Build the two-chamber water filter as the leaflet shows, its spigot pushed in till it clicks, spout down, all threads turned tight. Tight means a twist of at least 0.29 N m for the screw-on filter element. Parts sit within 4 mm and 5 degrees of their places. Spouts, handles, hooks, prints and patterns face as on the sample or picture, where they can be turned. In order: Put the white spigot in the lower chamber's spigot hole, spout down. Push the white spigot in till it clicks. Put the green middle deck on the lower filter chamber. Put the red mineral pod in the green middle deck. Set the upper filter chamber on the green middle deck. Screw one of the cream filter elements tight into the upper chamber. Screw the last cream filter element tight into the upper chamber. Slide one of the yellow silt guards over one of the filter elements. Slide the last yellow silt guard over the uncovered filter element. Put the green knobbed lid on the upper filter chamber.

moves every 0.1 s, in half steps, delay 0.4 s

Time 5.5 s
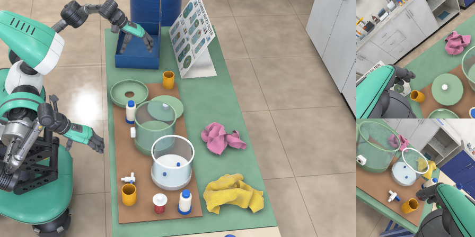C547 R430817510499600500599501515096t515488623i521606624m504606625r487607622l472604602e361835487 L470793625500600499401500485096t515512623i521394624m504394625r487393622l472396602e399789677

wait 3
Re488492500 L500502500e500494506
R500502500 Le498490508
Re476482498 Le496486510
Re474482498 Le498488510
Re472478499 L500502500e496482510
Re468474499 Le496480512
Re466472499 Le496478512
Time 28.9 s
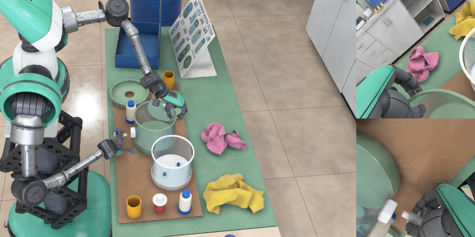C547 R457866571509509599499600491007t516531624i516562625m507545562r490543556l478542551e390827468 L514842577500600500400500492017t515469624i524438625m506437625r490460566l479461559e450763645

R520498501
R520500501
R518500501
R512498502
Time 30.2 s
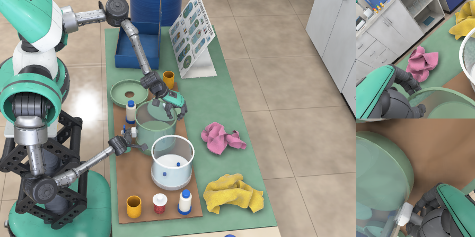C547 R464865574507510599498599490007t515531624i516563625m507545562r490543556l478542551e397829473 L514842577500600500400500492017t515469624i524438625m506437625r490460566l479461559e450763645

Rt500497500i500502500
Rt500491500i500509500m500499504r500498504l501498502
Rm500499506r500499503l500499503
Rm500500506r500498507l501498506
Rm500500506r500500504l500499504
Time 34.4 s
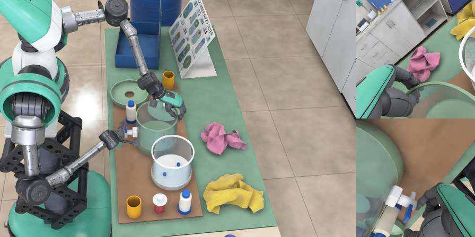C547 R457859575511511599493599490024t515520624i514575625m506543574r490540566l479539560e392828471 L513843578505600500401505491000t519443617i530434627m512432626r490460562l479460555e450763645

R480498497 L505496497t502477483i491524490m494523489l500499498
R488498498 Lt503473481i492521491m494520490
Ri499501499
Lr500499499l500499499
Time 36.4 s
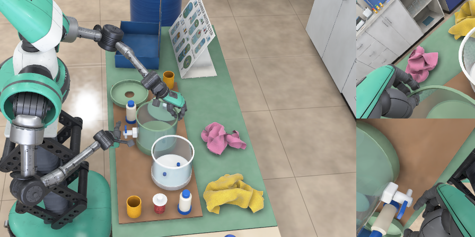C547 R454858574513510599497599490024t515520624i515574626m506543574r490540566l479539560e388827469 L515843578500600500400500492000t513448619i523438626m499439625r490457556l478458551e439802644

R488500500 Lt501487493i499511497m504511495e473540457
R474500500498498500500 L499492496t499500500i499500500m499500500
R464498496490494496500 Lt499501500i498499500m499499500
R464494494479490492500 L499492496t499502500i499499500m499499500
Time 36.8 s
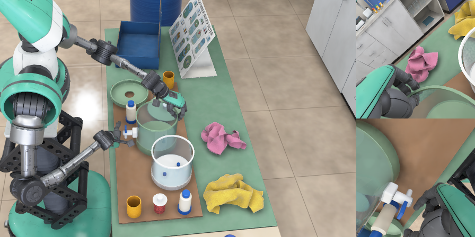C547 R454858574513510599497599490024t515520624i515574626m506543574r490540566l479539560e388827469 L514843578500600500400500492000t513448619i523438626m500439625r490457556l478458551e432816635

R478492484471486491500 Lt500502499i499499499m500499499
R499488471467484491500 L498494498t500504500i499498499m500498499
R520486453465484490500 L500488498t500516503i500493499m501492499r500502504l500502504
R537482435465484490500 L500476500t501518504i500494499m503492499r500501504l500501503
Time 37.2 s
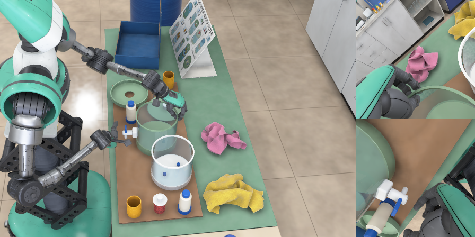C547 R449858573511514598499599486024t515520624i515574626m506543574r490540566l479539560e386825467 L514842577500600501400500492000t513451620i523436627m500436626r490457556l478458551e430818632

R549480421467484491500 L500458502498506498500t501515504i501498500m504495500r500502507l501502506e510488512
R557480412471484491500 L497446504497512495500t501509502i501503500m504501500l501500503e505490517
R559480412471486491500 L482450523495522491500t501505501m503504500r500500503l500500503e482504536
R556480420469484491500 L459466552493528491500m502504500r500500502l500500502
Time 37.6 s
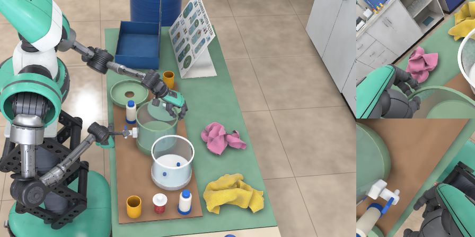C547 R449857566503536593508593464024t515520624i515574626m506543574r490540566l479539560e393823464 L514840577500600500400500492014t513460621i523431626m501431625r490458558l478459553e431817632

R552480427465484490500 L440486579493528491500m501503500r500500502
R550480431465484490500 L432498592493524491500t500501500
R550482431465484490500 L430506596495524491500r500500502l501500501
R550482431465484490500 L430512594493528491500
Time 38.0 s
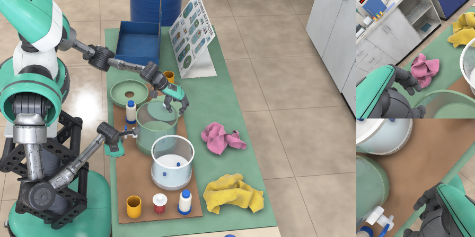C547 R460854548496555583519582446024t515520624i515574626m506543574r490540566l479539560e403817457 L512831580504600498400504503026t515472624i524432625m505431625r490459563l478460557e428818640

R548484429465484490500 L430520594493530491500l500501501
R548484429465484490500 L430526594493530491500l500501501
R548484429465484490500 L430532594493530491500
R548484431465484490500e527468486 L430536592493530491500
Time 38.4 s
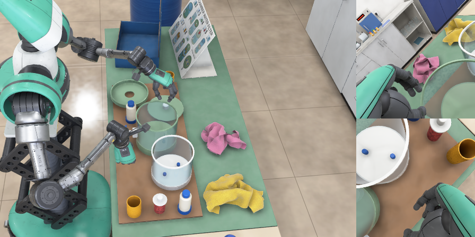C547 R470852533492574567532566431024t515520624i515574626m506543574r490540566l479539560e411811454 L499830598511599493403512521026t515473624i524433625m506433625r490460566l479460559e408818661

R545486434467484491500 L435538585495526491500
R540488440471486491500 L443538574495522491500e429392547
R538488443473488492500 L450540569495520493500e440432521
R540488444471488491500 L450544571495522493500e428492492
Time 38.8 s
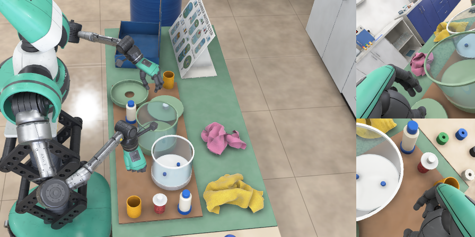C547 R480849518491588546544545422024t515520624i515574626m506543574r490540566l479539560e417805452 L485836616516598486411520540026t515474624i524433625m506433625r490460566l478461560e383803680

R540488440469486491500 L445548574495524493500e422542467
R540488440469486491500 L438552579495526491500
R538488441471486491500 L436554581495528491500
R532490453477488492500 L436556581495530491500
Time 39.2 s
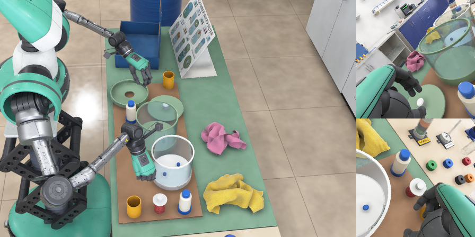C547 R488847505493596526554526420024t515520624i515574626m506543574r490540566l479539560e420801450 L474843630519596480420527554026t515474624i524433625m506433625r490460566l478461560e368789686

R522492467483492495500 L438554579493532491500
R511498484490496496500 L441552575493530491500
R505500495 L444550570495528491500e510518491
L456540556497522493500e514508500
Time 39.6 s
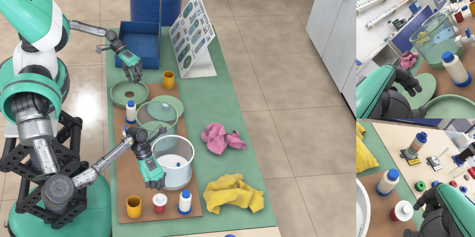C547 R497845492498600506563506423024t515520624i515574626m506543574r490540566l479539560e421797448 L462853646522594473433534566026t515474624i524433625m506433625r490460566l478461560e355801676

L470526538497516495500
L483514517
hold
hold
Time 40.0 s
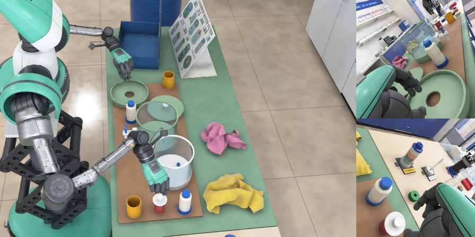C547 R499845489500600500565500424024t515520624i515574626m506543574r490540566l479539560e421797448 L451863662523591466449541576026t515474624i524433625m506433625r490460566l478461560e356805673

hold
hold
Ri500501500
Rt500494501i501507501m500501507
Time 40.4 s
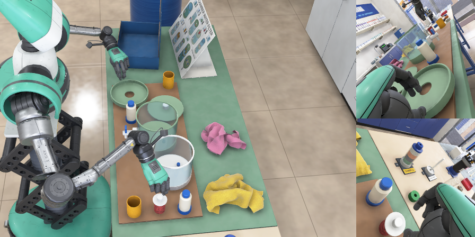C547 R499845489500600500565500424024t515520624i515574626m506543574r490540566l479539560e421797448 L448866665522590463454543577026t515474624i524433625m506433625r490460566l478461560e357806673

Rt500484502i503518501m499507527
Rt500474500i507526499m498532546
Rt500475498i505522498m498553541
Ri506513498m501551522
Ri503505499m502533504
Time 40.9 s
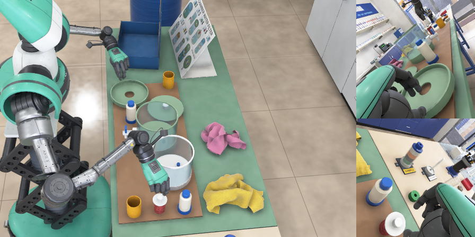C547 R499845489500600500565500424035t515513625i516583627m506544585r490540566l479539560e421797448 L448866665522590464454543578026t515474624i524433625m506433625r490460566l478461560e357806673

Rm502515499
hold
hold
hold
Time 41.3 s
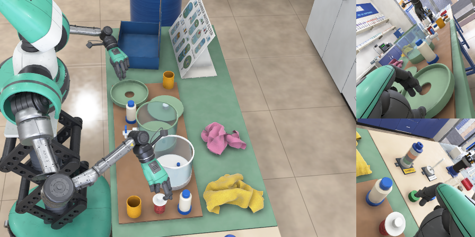C547 R499845489500600500565500424096t515489623i523605625m505600626r490540566l479539560e421797448 L448866665522590464454543578026t515474624i524433625m506433625r490460566l478461560e357806673

Rt500508501i500496501m500495500 L502512502
Rt500514501i500490501m500489500 L505524507
Rt500515501i500488501m500487501 L505536507
Rt500512500i500489500m500487500 L503540505
Rt500512500i500490500m500488500 L500536502
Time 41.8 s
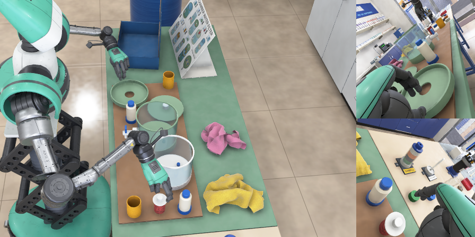C547 R499845489500600500565500424096t515490624i524604625m506605625r490540566l479539560e421797448 L448866665522590464454543578026t515474624i524433625m506433625r490460566l478461560e357806673

Rt500514500i500490500m500488500 L500528500
Rt500513500i500490500m500488500 L500516500502502500500
Rt500504500i500490500m500488500
Rt500502500i500490500m500495500
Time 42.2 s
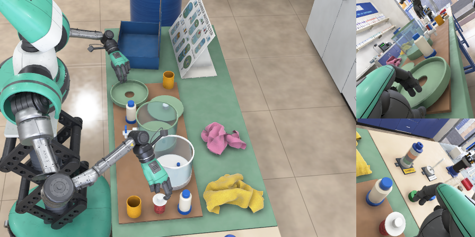C547 R499845489500600500565500424066t515508624i523589626m506588625r490540566l479539560e421797448 L449874666522590463453543577026t515474624i524433625m506433625r490460566l478461560e361809672

Rt500502500i500495500m500496500
Ri500497500
Rt500504499i500497499m500496499
Rt500501500i500499500m500499500 Lt500495500i500505500m500505500
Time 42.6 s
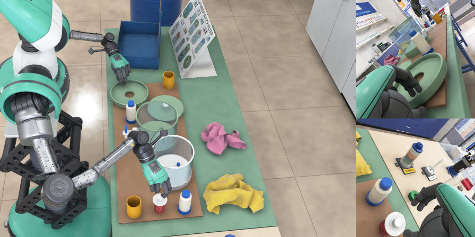C547 R499845489500600500565500424042t515518625i523576626m506575625r490540566l479539560e421797448 L449876666522591464454542578026t515474624i524433625m506433625r490460566l478461560e362810672

hold
Li500506500m500505500
Lt500496500i500506500m500505500
Lt500496500i500506500m500505500
Lt500496500i500506500m500505500
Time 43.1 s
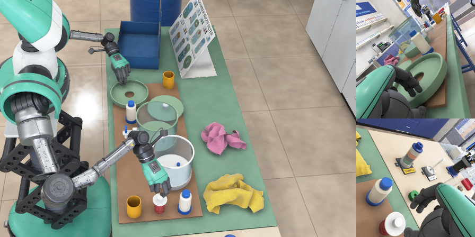C547 R499845489500600500565500424036t515521624i523573626m506572625r490540566l479539560e421797448 L449876666522591464454542578019t515470624i524436626m506436625r490460566l478461560e362810672

Lt500496500i500506500m500505500
Lt500496500i500503500m500505500
Lt500501500i499500499m500505500
Lt501492497i498507498m500504498r500500499
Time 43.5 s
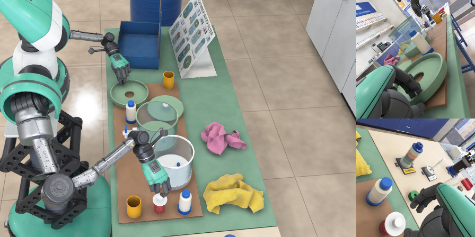C547 R499845489500600500565500424037t515521624i523573626m506572625r490540566l479539560e421797448 L449876666522591464454542578008t515466624i524443626m506442625r490460566l478461560e362810672

Lt503476490i497514495m499510494r500500497l501499498
Lt505462480i496520491m498516489
L500492500t505460477i495521489m498518488r500500497l501500497
L500476500i495521489m498518489r500500497l500500498
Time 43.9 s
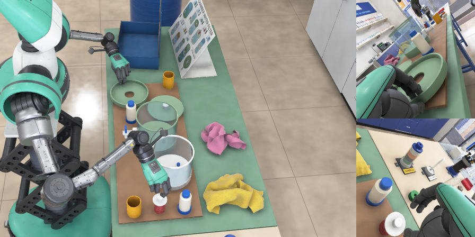C547 R499845489500600500565500424037t515521624i523573626m506572625r490540566l479539560e421797448 L449876666522591464454542578005t515465624i524445626m506446626r490460566l478461560e362810672

L503448496i496521489l500500498e482476513
L506422491t505462478r500500497l500500498e475466516
L509402481498498500500i494520490m498519488l501499498e473464516
L512394474r500499497l501499498e476466512
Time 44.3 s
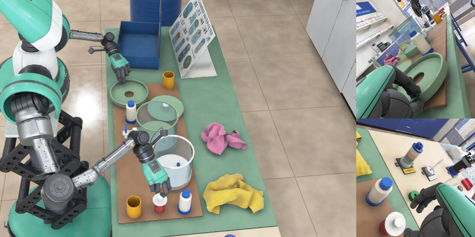C547 R499845489500600500565500424037t515521624i523573626m506572625r490540566l479539560e421797448 L449874667522591464454542578000t515462623i523447625m507446624r490460563l479461557e361809672

L515392468e480470511
L518392466r500499497l500500498e488474510
L521396459e494480509
L525404447e502482511
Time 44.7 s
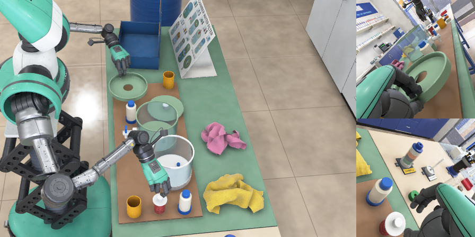C547 R499845489500600500565500424037t515521624i523573626m506572625r490540566l479539560e421797448 L450856663522591464453542578000t515462623i525448625m507445625r490459560l479460554e356802675

L531416434t506462478m497520487r500499499l500499499e512484514
L537428423e523482518
L542444414e535480524
L546460406e544472529
